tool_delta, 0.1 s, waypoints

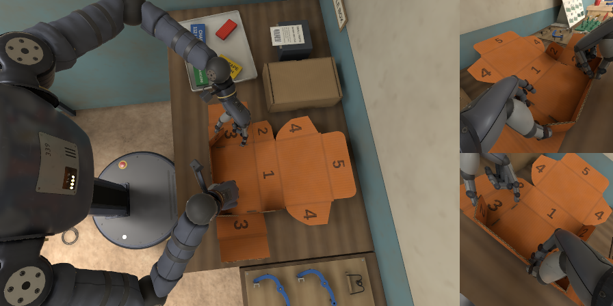R -37 840 84, -33 93 12, 91 29 29, 0, tips 17 28 124, 21 40 122, 6 41 122, -10 43 56, -22 42 51. L 6 842 253, -25 85 -47, -88 0 48, 56, tips 16 3 124, 15 -93 125, 6 -43 75, -10 -40 66, -21 -40 60. Base. Camera 902, 0 97 23, 100 0 0

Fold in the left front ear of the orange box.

R500501507501500500500t502529489i497493496m499496498r500500500l501499501 L514466509504500492497t499497500i500500500m500500500r500500500l500500500 B500500500
